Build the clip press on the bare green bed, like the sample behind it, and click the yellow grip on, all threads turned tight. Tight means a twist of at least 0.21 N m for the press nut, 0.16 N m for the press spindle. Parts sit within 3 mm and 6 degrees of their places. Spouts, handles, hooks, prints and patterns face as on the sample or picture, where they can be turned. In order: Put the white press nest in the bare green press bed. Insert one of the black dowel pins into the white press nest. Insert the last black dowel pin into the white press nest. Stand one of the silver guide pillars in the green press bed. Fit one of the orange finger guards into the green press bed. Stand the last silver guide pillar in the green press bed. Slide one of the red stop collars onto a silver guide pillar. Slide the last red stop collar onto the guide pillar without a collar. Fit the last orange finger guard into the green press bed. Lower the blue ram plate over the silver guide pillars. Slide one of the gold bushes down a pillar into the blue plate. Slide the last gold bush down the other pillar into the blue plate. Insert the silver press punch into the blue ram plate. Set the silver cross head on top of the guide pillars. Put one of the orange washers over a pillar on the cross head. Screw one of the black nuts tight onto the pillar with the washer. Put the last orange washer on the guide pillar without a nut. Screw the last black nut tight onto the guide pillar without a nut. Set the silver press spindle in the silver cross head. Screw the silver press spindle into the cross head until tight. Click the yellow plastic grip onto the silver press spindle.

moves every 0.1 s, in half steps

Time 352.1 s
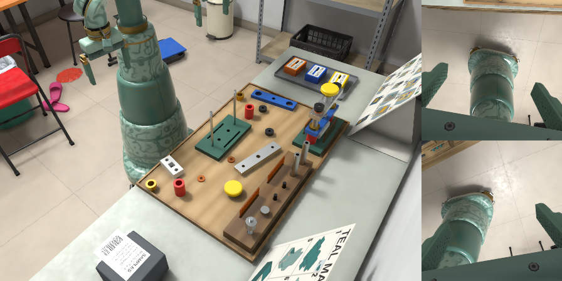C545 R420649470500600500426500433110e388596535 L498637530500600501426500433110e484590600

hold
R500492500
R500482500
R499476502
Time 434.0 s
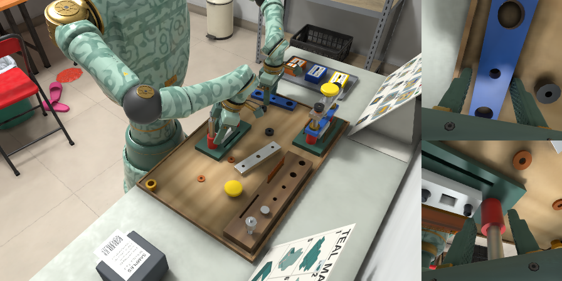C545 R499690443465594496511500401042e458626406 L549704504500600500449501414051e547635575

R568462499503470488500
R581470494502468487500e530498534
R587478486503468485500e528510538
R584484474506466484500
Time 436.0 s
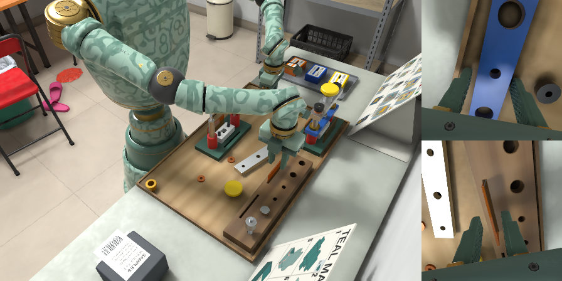C545 R542689411499600500580500440026e471625422 L549704504500600500449501414051e547635575

R500528500
R500516500
hold
R499500502
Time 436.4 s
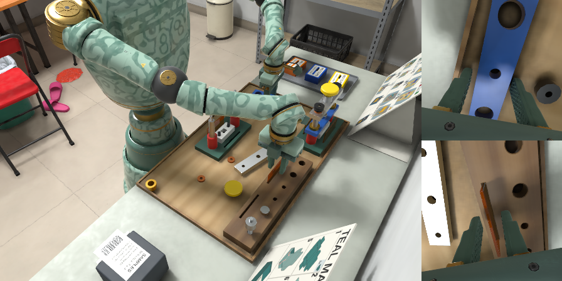C545 R542693411500600500580500440026e472626424 L549704504500600500449500414051e547635575

hold
hold
R500500500498500499474
hold
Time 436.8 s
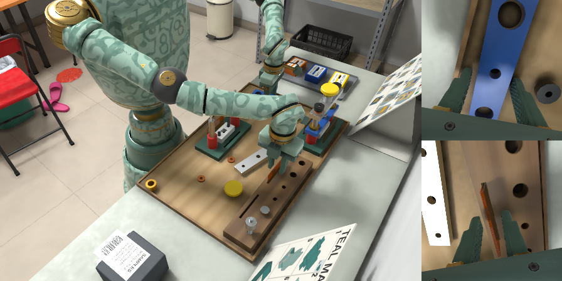C545 R542693411500600499580500440026e471627424 L549704504500600500449500414051e547635575

hold
hold
hold
hold
R497494501
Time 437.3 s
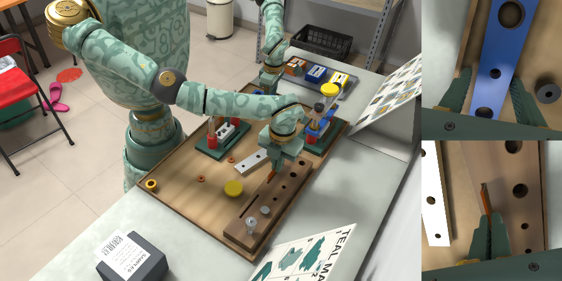C545 R542693411500600499580500440003e471627424 L549704504500600500449500414051e547635575

R497480501
R497466501
R496458507
R486462517
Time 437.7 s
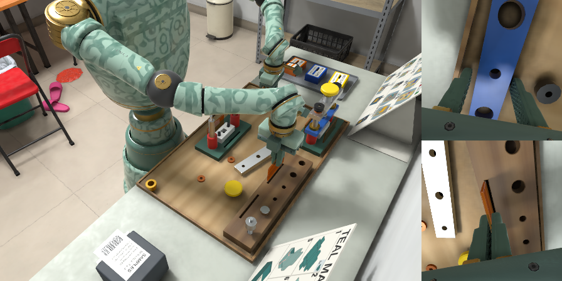C545 R541686412500600499580499440003e469626420 L549704504500600500449500414051e547635575

R470472538
R454482558e460520456
R441492574e458520458
R435500584
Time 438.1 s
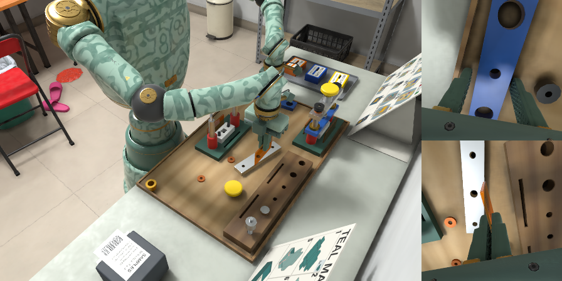C545 R531683424501600498580498440003e461630411 L549704504500600500449500414051e547635575

R432506587502500504500
R433508585
R435514584
R438518579
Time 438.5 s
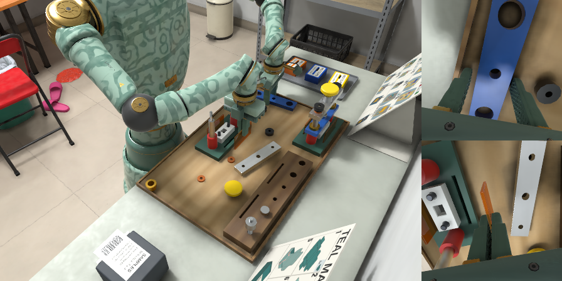C545 R518685442500600499580499440003e455634407 L549704504500600500449500414051e547635575

R451522563
R466522547
R483514525
R493506510
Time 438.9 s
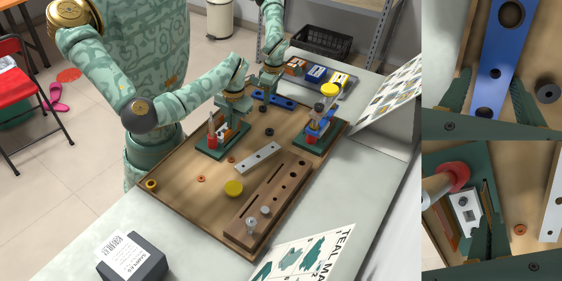C545 R512689450500600499580500440003e454637408 L549704504500600500449500414051e547635575

hold
hold
R498500499497500501500
R499502497495500504500
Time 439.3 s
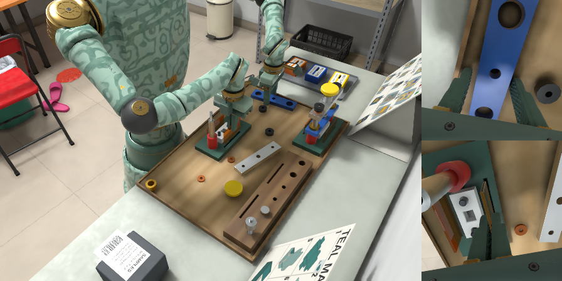C545 R512689450499600498580500440003e454637408 L549704504500600500449501414051e547635575

R499504497494500506500
R498506499494500506500
R500508500492500504500
R502508501495500504500
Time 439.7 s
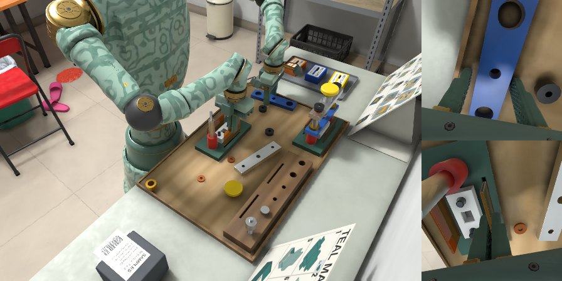C545 R512691450495600493580500440003e456636409 L549704504500600500449501414051e547635575

R501506503496500502500
R498504503
R499502504
R504502505
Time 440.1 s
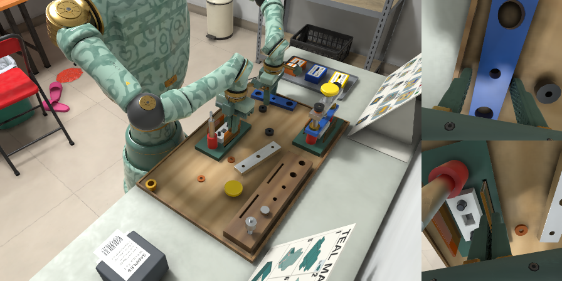C545 R512692450494600492580500440003e457636411 L549704504500600500449501414051e547635575

hold
R500502500504500498500e491512499
R497504498506500494500e480518494
R496506495508500491500
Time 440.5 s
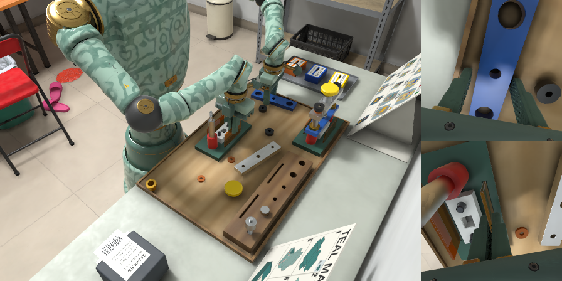C545 R512692450496600494580500440003e456638411 L549704504500600500449500414051e547635575

R498508496507500493500
R497512498505500496500
R498516499
R498510499
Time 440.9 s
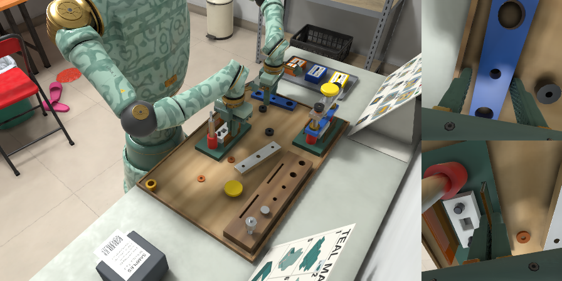C545 R512695450499600499580500440003e452641410 L549704504500600500449500414051e547635575

R498504499
hold
hold
R498502499499500502525 L498498499500500500460
